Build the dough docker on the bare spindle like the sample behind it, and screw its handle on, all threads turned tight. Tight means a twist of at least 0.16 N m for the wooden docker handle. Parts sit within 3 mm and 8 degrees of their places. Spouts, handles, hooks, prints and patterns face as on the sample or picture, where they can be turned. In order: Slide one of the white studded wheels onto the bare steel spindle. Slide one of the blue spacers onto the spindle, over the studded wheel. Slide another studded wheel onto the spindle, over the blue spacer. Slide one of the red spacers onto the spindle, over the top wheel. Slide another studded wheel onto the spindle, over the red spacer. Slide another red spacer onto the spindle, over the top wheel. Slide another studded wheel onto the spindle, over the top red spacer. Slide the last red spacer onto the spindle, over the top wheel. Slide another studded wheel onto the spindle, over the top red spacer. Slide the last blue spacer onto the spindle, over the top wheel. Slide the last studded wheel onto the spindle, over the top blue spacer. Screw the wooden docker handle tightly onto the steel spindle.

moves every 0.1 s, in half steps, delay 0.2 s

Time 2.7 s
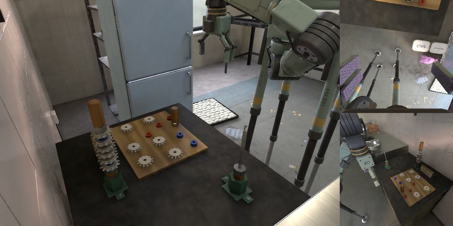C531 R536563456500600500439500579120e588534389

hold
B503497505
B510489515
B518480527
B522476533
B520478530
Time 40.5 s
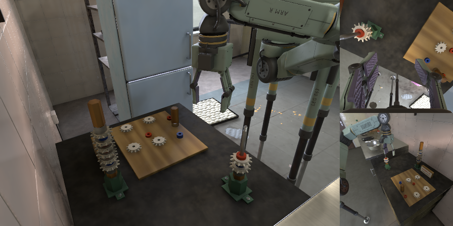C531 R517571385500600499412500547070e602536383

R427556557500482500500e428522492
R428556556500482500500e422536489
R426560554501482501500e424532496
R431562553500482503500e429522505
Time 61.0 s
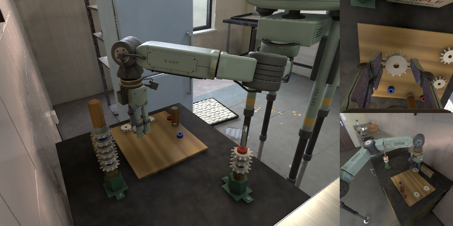C531 R471596400500600500440500580053e562549385

R587454461501494499500
R588454460500494497500
R590454461500494497500
R590452461501494499500
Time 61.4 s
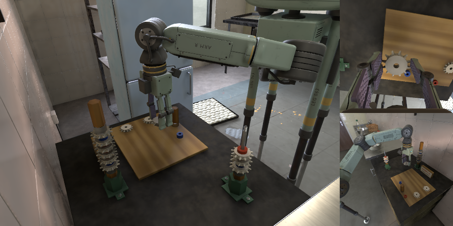C531 R490585392499600500437499577053e580543381

R590452461500494500500
R589454458500494500500
R589456455500492497500
R589458452501492499500
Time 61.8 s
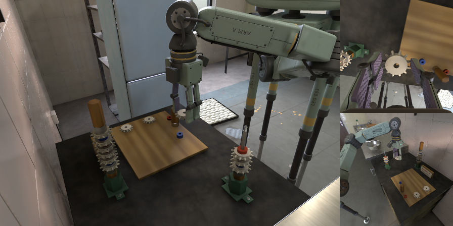C531 R509575383499600500433500574053e598540381

R585466445501494499500
R579478437501494499500e560498510
R569492430499492499500
R555502433499494499500
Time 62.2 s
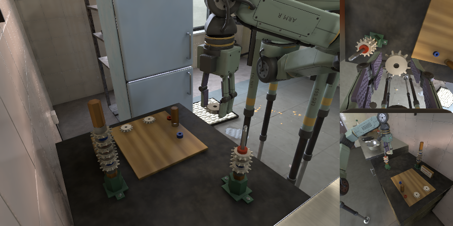C531 R528567372499600500430499571053e613539383

R534508450499496499500
R519508468
R508504486500498500500
hold
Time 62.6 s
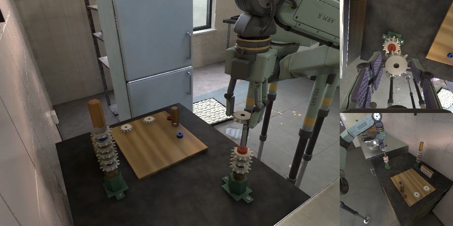C531 R538567360500600500427500568053e618541383

hold
hold
R500512500
R500524500
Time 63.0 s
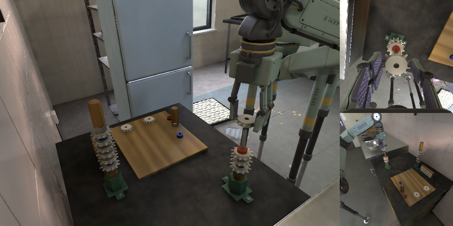C531 R539567359500600500426500568053e619542383

R499534499
R499542499
R500554500
R500560500
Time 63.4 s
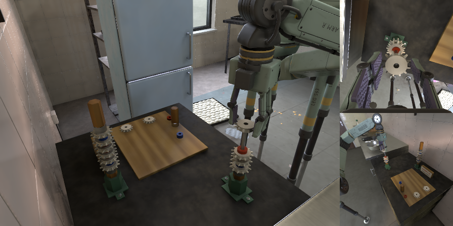C531 R539573359500600500426500568053e620545382

R500554500
R500538500500500500510
R501518501500500500509
R500504500
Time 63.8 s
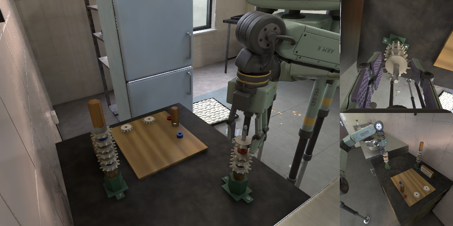C531 R539585359500600500426500568053e622551380

R500500500
R500500500
hold
hold
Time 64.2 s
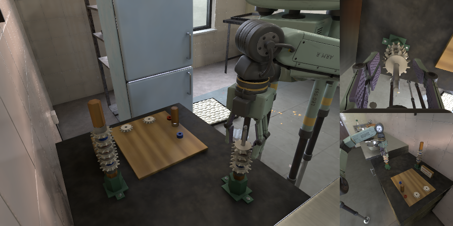C531 R539586359500600500426500568062e623551380

R500486500
R500470500
R500444500
R500424500
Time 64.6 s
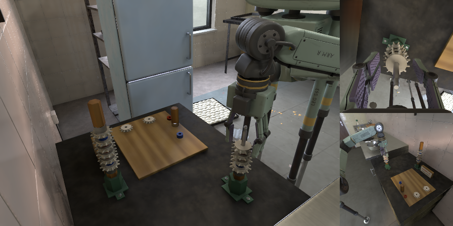C531 R539583359500600500426499568062e622550380

R497410506
R495414511499498499500
R484436532499492499500e479456516
R473468552500488500500e482466513
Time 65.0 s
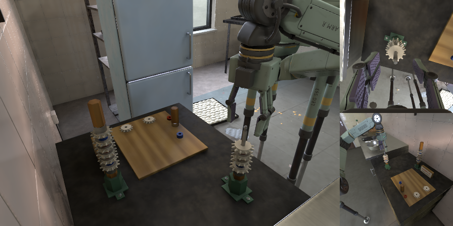C531 R538565360500600500426500567062e618541383

R461488573500484500500e482474510
R453498590500480500500e478474509
R452502597500478500500e473472511
R450504599501478501500e469470512
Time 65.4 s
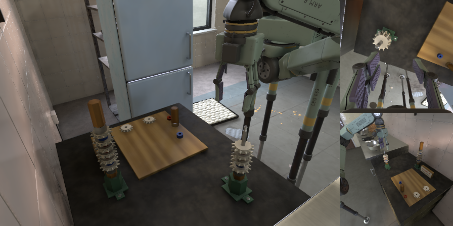C531 R531561375500600499419500558062e613534385

R450508596501478501500e459486502
R450512596503476500479e447504491
R452514597503474500500e436516486
R452514597500474500500e435508493
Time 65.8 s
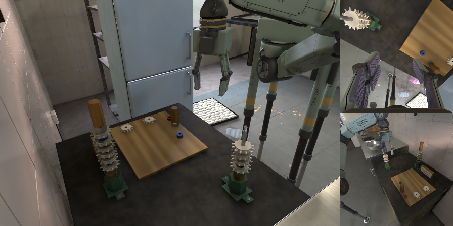C531 R520562396500600500410500543062e605531386

R452516597500474500500e429508496
R452516595501476501500e429502502
R450518596501474501500e421508505
R450518596501474501500e412514508
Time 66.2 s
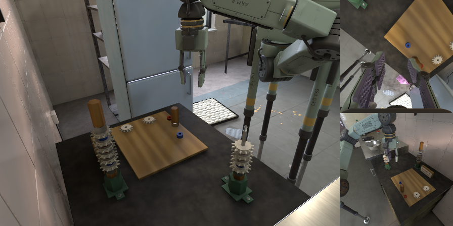C531 R509566417500600499403500525041e589532386

R452522595501474501500e414514512
R453530590501474501500e413518516
R460548580500476500500e421528513
R465568569501478501500
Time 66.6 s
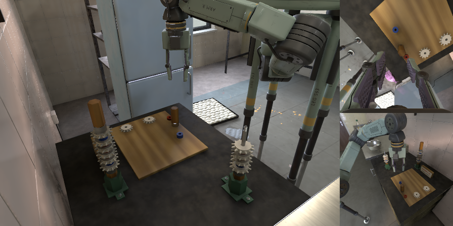C531 R499571438500600500400500506041e570535389

R472586553501480501500
R480596539501484501500
R487604526501488501500
R492604517501490501500e473566485
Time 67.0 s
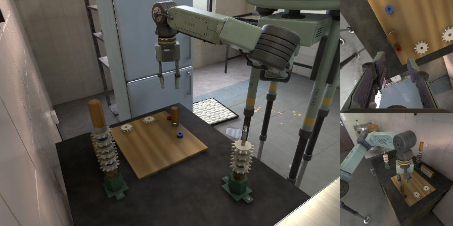C531 R492588450500600500400500491041e559540391

R496600510501490501500e475574482
R496588504500492500500e484554488
R499564501
R500540500500498500500
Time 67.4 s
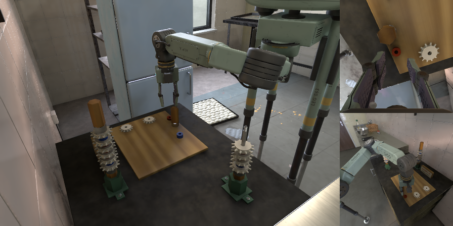C531 R491610453500600500401500484041e554553388

R500518500
hold
hold
hold
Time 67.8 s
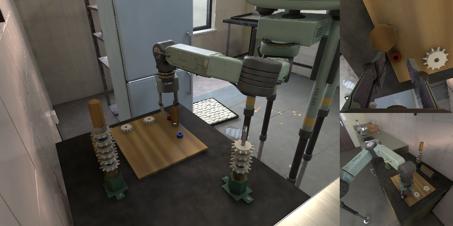C531 R491615453500600500401500483041e553555388

R500512500
R500524500
R500530500
R499528499501500501478
R499518499
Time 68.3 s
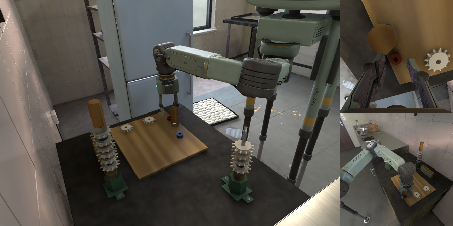C531 R491618453501600500401501483041e553557387

R501506499
hold
R500500500
hold
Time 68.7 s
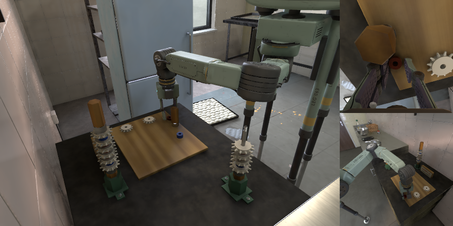C531 R491622453500600500401500483024e553558387

hold
R500488500500500500495
R500472500
R500446500
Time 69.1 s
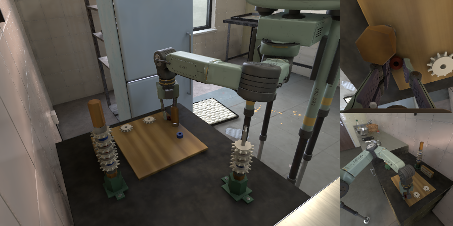C531 R491621453500600500401500483023e553558387

R501426499
R501406496
R504400493499502499500
R511396480499506499500
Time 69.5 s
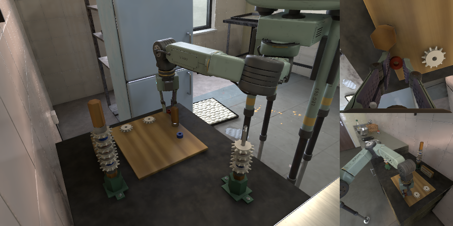C531 R491608453500600501401500483023e555551388

R518402467499510499500
R525414447500516500500
R534428433500520500500
R540446423500524500500
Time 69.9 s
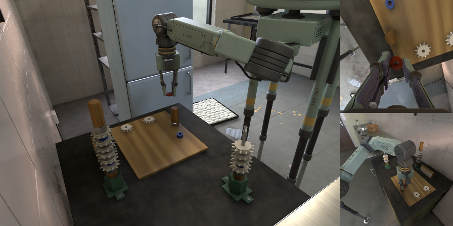C531 R494587447500600500401500489023e562543387

R543460414499526499500
R547468407499528499500e573506475
R547474407499528499500e579496481
R547474407499528499500e582486489
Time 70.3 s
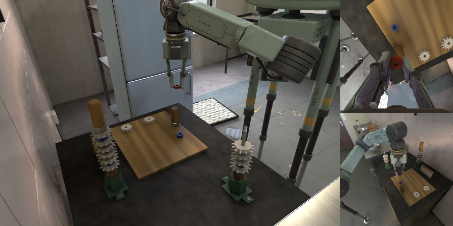C531 R503575430499600500400499507023e576545382

R547474407499528499500e579484495
R546474408499528499500e575486499
R546472408499528499500e568488501
R547474407500528500500e567486505
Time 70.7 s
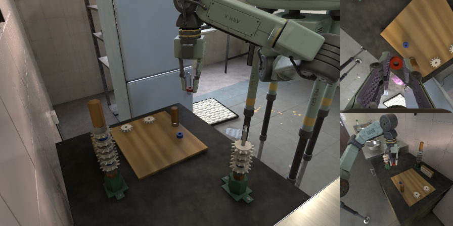C531 R513570410499600500404499528023e593542380

R547478407500528500500e561488508
R549486408499526499500e551500504
R548490405499526499500e550494509
R547500407499524499500e544500506
